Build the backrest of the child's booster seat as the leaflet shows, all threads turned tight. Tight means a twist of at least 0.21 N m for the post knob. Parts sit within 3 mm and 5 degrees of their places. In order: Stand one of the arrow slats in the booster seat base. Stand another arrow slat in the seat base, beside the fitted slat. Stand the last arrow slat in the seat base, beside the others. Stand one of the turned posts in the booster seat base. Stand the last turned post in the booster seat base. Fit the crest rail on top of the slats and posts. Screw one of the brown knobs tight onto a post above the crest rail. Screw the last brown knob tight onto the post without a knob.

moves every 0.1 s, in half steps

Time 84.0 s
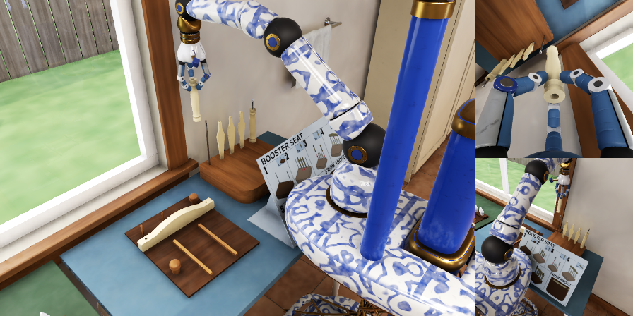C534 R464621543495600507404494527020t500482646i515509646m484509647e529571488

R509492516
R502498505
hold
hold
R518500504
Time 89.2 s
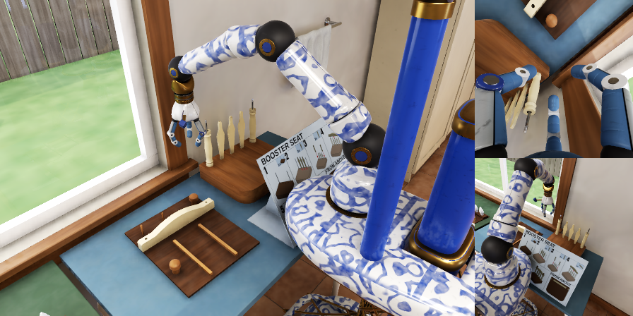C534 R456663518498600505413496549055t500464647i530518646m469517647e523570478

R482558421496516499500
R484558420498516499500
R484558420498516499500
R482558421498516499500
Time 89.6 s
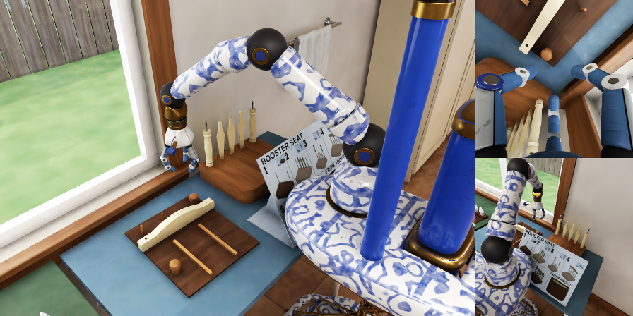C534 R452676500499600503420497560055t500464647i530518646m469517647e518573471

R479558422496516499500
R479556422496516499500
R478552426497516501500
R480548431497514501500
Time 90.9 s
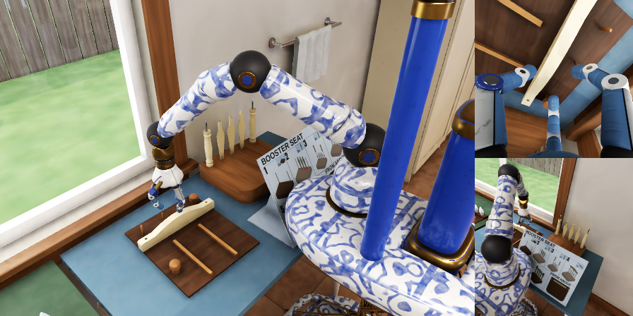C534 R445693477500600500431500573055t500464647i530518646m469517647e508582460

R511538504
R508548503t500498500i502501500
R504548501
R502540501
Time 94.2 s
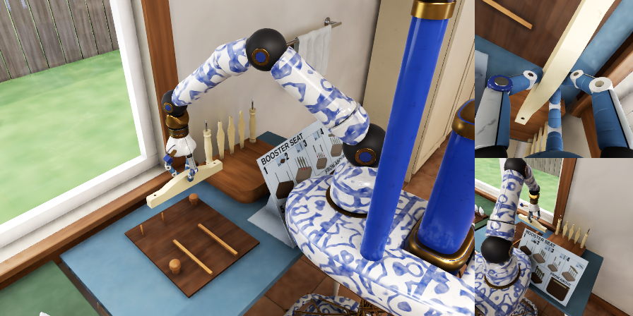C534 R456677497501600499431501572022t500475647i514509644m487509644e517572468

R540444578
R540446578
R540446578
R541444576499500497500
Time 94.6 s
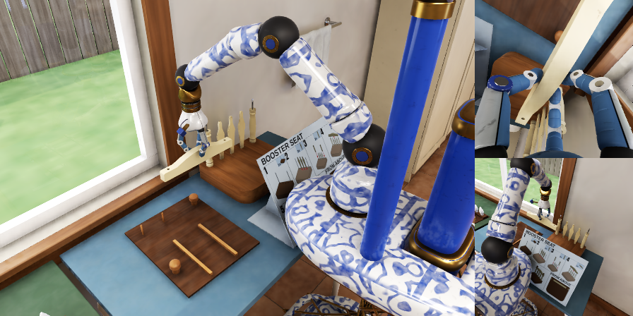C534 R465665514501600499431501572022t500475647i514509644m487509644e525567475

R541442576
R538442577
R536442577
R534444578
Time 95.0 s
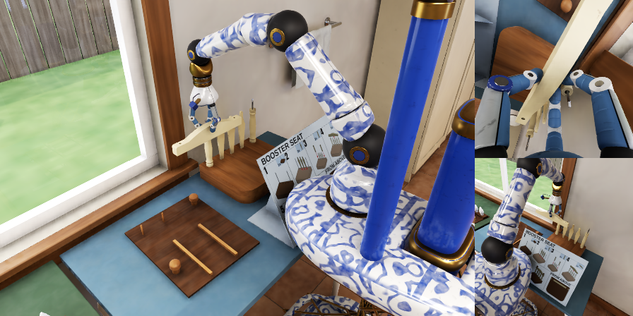C534 R474652531502600499431502572022t500475647i514509644m487509644e531565481

R531446579499500497500t500518492m499489498
R530450583
R528454587
R527464590
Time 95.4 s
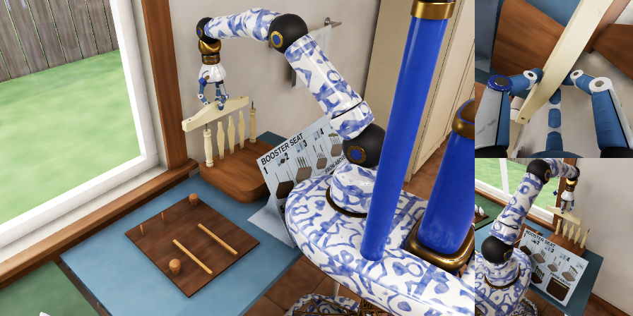C534 R481641550503600498431503572022t500475647i514509644m487509645e533569490

R526476594
R524494592501500498500
R523506585
R516514563
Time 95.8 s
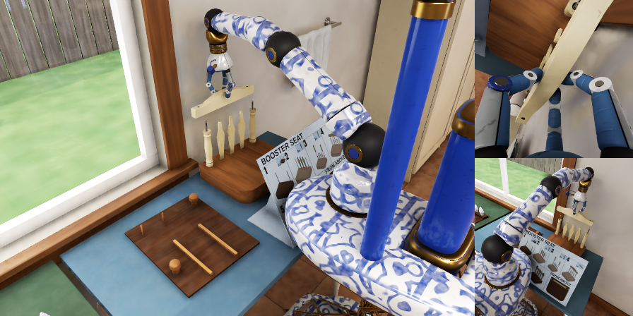C534 R486640569504600498431504572022t500475647i514509644m487509645e532584504

R511516540
R506510519
hold
hold
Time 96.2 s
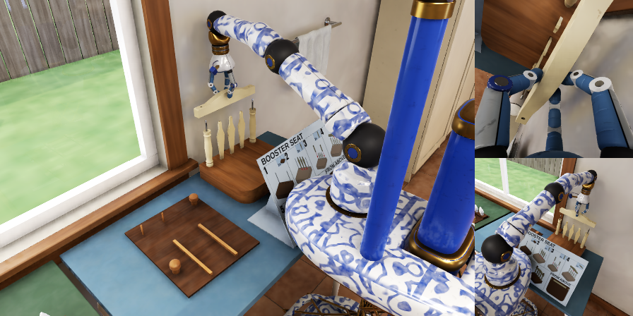C534 R487642573504600498431504573022t500475647i514509644m487509645e531590508

hold
hold
R510500491
R520502480499500502500
R520506480
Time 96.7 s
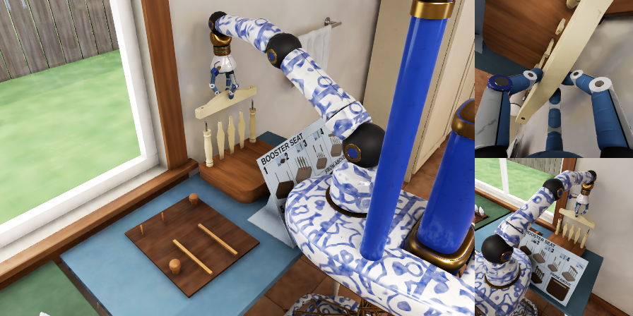C534 R489643571503600498431503572022t500475647i514509644m487509645e533584505

R511510487
R504508495
hold
hold
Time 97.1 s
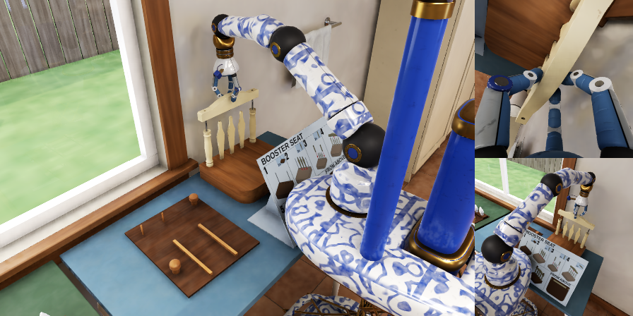C534 R491645569503600498431503572022t500475647i514509644m487509645e534580503

hold
R500500500
R501504498
R501508498
R500510500
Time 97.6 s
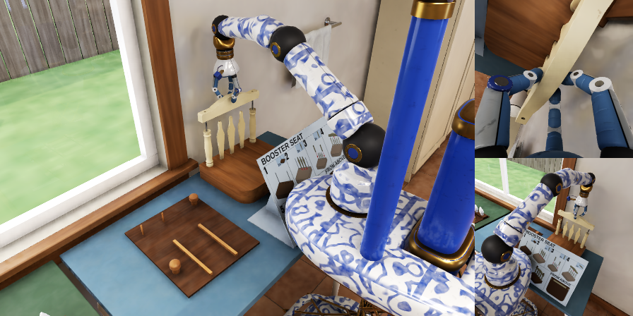C534 R491646569503600498431503572022t500475647i514509644m487509645e534580503

R500510500
R500510500
R500508500
R502510501
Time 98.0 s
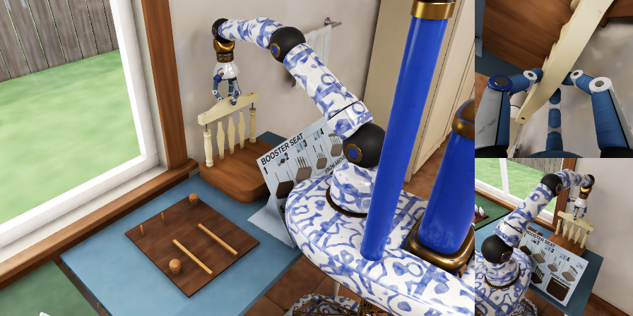C534 R490648569503600498431503572022t500475647i514509644m487509645e534581504

R503510499
R501510498
R500508500
R500510500
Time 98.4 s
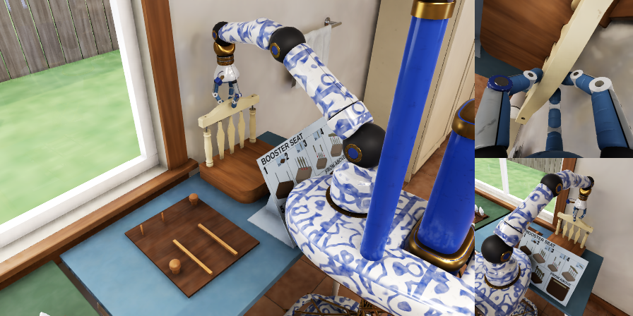C534 R491651569503600498431503572022t500475647i514509644m487509645e534581504

R500510500
R500510500
R500510500
R501508498
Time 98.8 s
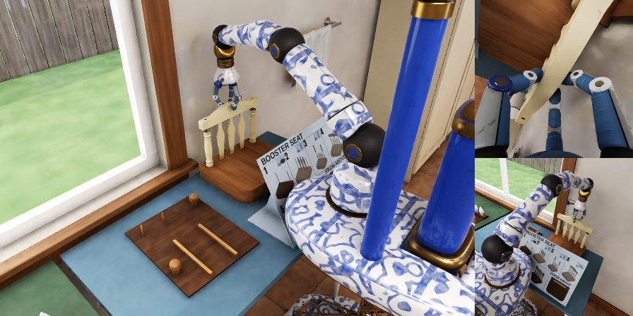C534 R491653569503600498431503572022t500475647i514509644m487509645e534581504

R501508498
R500510500
R502510501
R502510501
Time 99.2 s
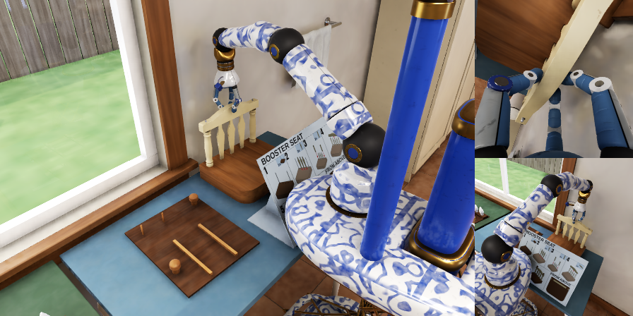C534 R491656569503600498431503572022t500475647i514509644m487509645e534582504

R500510500
hold
hold
R500500500
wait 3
R500498500
hold
hold
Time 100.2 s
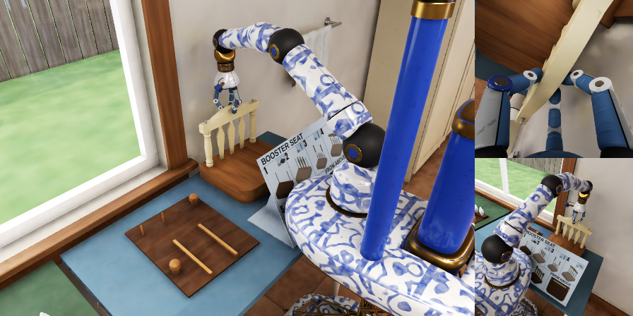C534 R491657569503600498431503572022t500475647i514509644m487510644e534582504

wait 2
R500502500t500509496i500496499m501496499
Rt500499500i499500500m501500500
R500504500i501500500m499500500
Rt500499500i502501500m498500500
Rt500499500i503501500m497501500
Rt500498499i504501500m496501500
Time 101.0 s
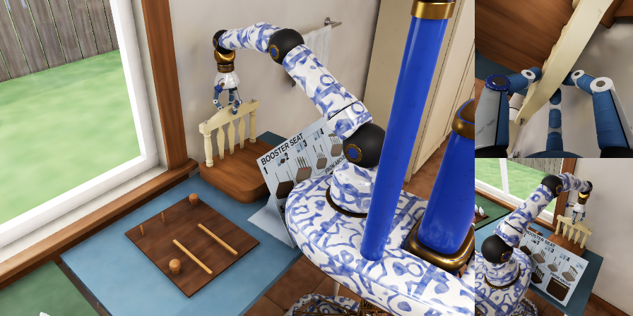C534 R491657569503600498431503572026t500472647i515511644m486511644e534582504

Rt500492499i511505501m487506501
Ri511505502m487505502
Rt500496500i510505502
Rt500501500
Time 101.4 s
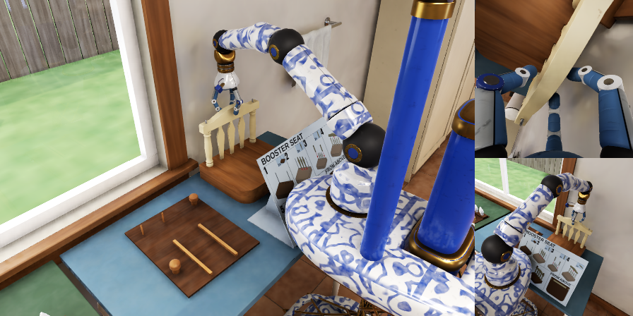C534 R491657569503600498431503572047t500465646i525515646m474516646e534582504

R500484500
R500456500
R493438489499488502500i501500500
R481432470499464502500m499500500
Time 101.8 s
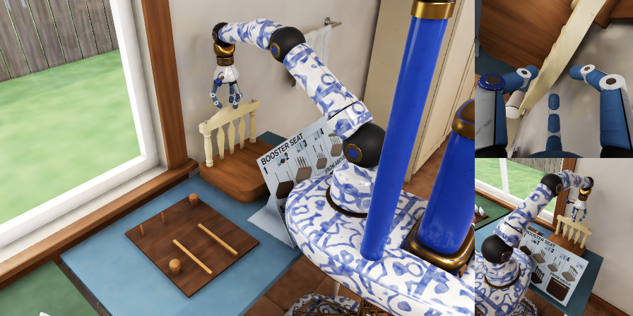C534 R490649568502600498429503570049t500467646i528517646m472516646e534580503

R464440447500446500500
R451460425500442500500
R445480412500442500500
R443494409499444502500
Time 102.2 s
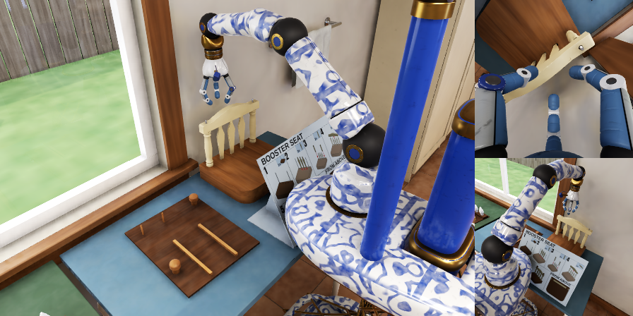C534 R480640553502600500406502534049t500467646i528516647m472516646e534572494

R444508408497442501500
R446524408498440499500
R452542415499438502500
R462560423499438502500
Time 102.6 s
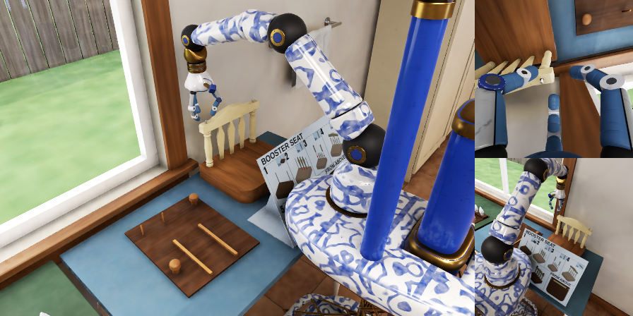C534 R468645533502600501401502488049t500467646i528516647m472516646e531568487

R470574430497438501500
R477586441497440501500
R484594450499442502500
R489598454499444502500
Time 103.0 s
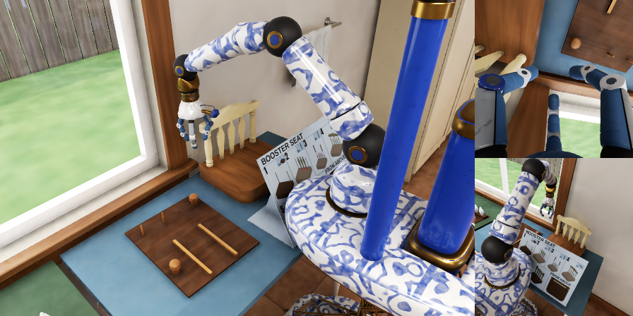C534 R462664520501600501417501445049t500467646i528516647m472516646e528570485

R490598456499448502500
R490600458497450501500
R491598459497452501500
R491594459499452502500
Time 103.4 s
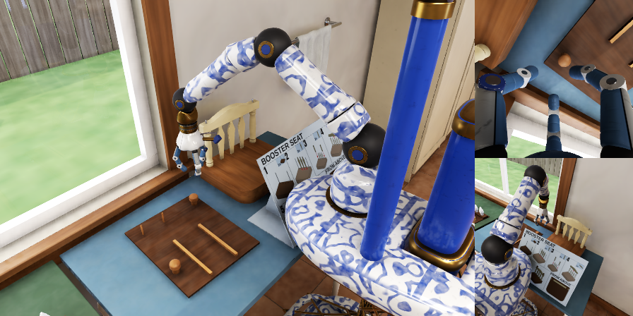C534 R460686510501600500444500417049t500467646i528516647m472516646e522578488

R494578464499458502500
R493556472499470502500
R497534486500482500500
R500514494500492500500
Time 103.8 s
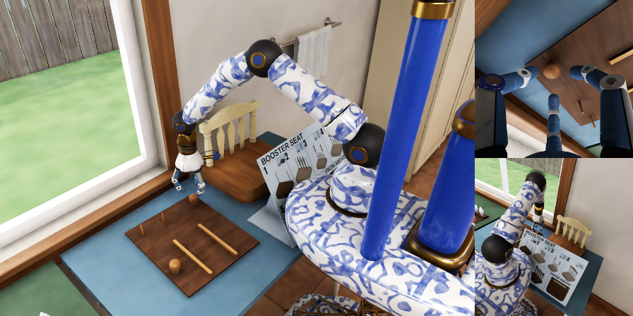C534 R458700504501600500466500406049t500467646i528516647m472516646e518585489

hold
hold
R499498502
R497508503
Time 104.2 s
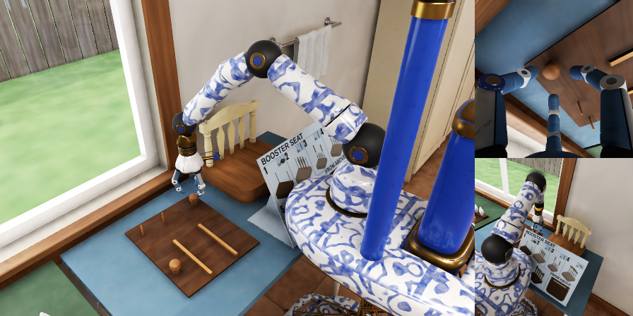C534 R458700504500600500467500406049t500467646i528516647m472516646e518585489

R495528509
R494540511
R498540506
R502528501
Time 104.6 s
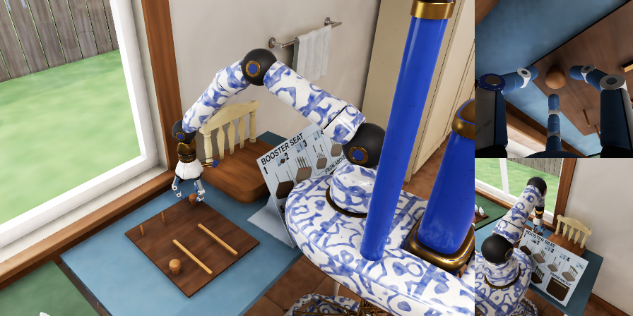C534 R457708506501600499467500406049t500467646i528516647m472516646e515591491

hold
R500502500
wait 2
R500498500t500505500i495497500m505498500
R500496500t500511500i491494500m509495500
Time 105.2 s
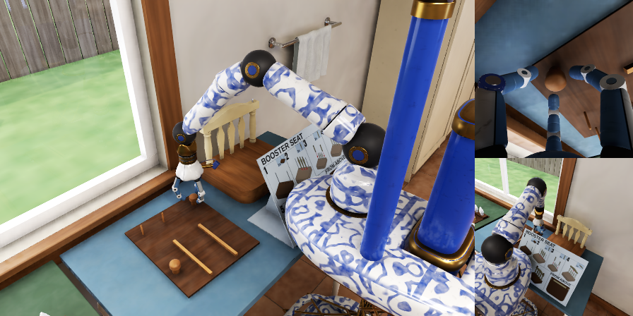C534 R457709506500600500467500406048t500468646i528516647m472516646e514592491

Rt500512500i490494500m510494500
Rt500501500i498499500m502499500
Rt500504499i493496498m506496498
Rt500504500i496498500m503498500
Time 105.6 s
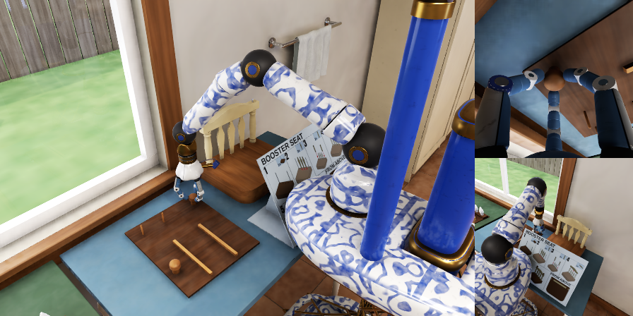C534 R457709506500600500467500406031t500476646i520512646m480512646e515591491

Rt500504499i496498499m504498499
Rt500505498i494497497m506497497
Rt500507496i490494494m510494494
Rt500507497m510494495
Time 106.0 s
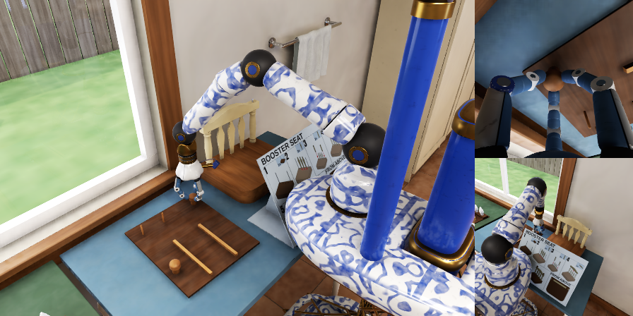C534 R457709506500600500467500406025t500479646i517510646m482510645e515591491

Ri491495496m509495496
R500496500i492495496
R500476500
R500456500
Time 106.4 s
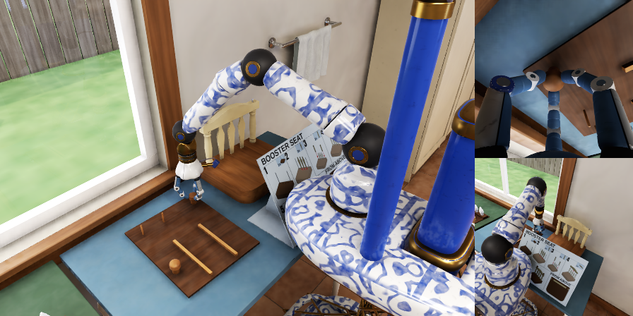C534 R457707506500600500467500406024t500479646i517510645m483510645e515590491

R500454500
R500462500
R500478500
hold
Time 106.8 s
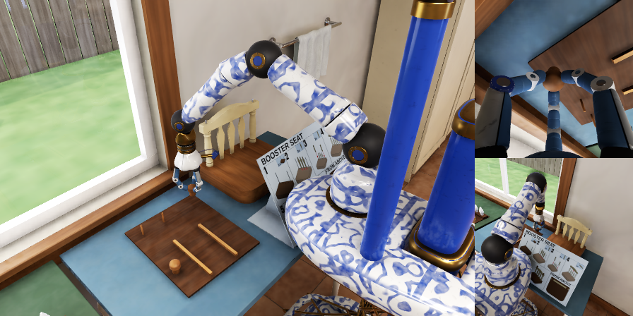C534 R457699506500600500467500406024t500479646i517510645m483510645e518585490

hold
hold
R502474507500494500500
R503446514500488500500
R505428527500484500500
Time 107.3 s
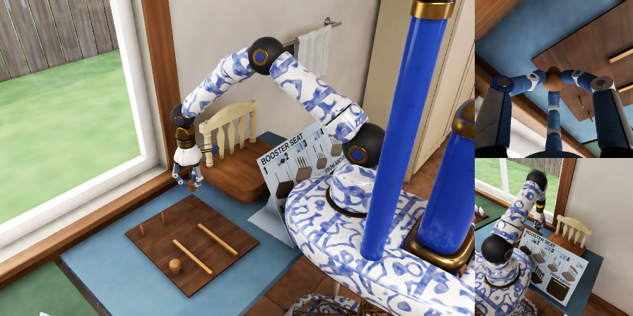C534 R458693507500600500471500404024t500479646i517510645m483510645e520582490

R505418538500482500500
R508410543500480500500
R510408544501480498500
R508408543499482497500
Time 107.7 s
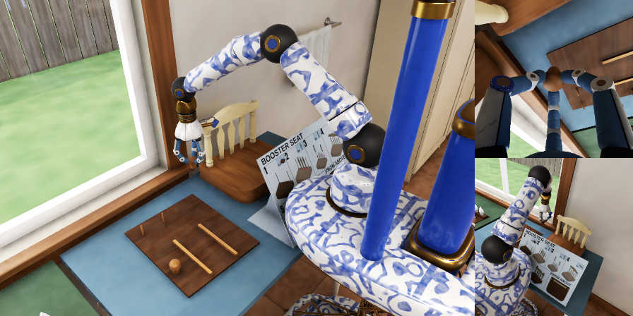C534 R460674516500600501486501401024t500479646i517510645m483510645e528575492

R506410543498482499500
R505410544500482500500
R508408543501482498500
R511414546501480498500
